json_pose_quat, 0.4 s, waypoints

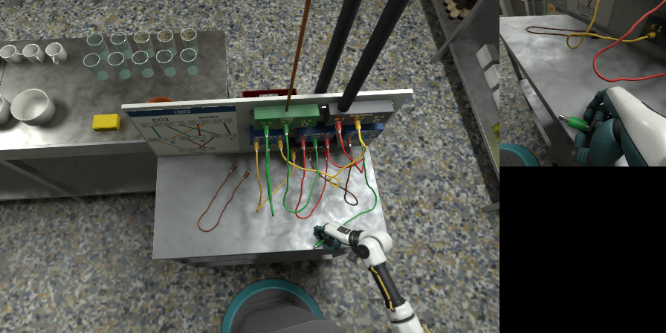R 350 -228 836, -18 44 -88, 92 39 0, 12, tips 17 28 106, 17 67 107, 7 44 74, -10 40 66, -21 39 60. Base. Camera 271 55 2003, 35 -8 -93, -24 -97 -1
{"arm": {"position": [0.350, -0.228, 0.836], "rotation": [0.201, -0.536, -0.809, -0.136], "gripper": 0.012, "thumb": [0.017, 0.028, 0.106], "index": [0.017, 0.067, 0.107], "middle": [0.007, 0.044, 0.074], "ring": [-0.010, 0.040, 0.066], "little": [-0.021, 0.039, 0.060]}, "base": [0.000, 0.000, 0.000]}

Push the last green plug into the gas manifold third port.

{"arm": {"position": [0.350, -0.227, 0.834], "rotation": [0.202, -0.536, -0.808, -0.136], "gripper": 0.006, "thumb": [0.017, 0.032, 0.107], "index": [0.017, 0.062, 0.108], "ring": [-0.009, 0.040, 0.066]}}
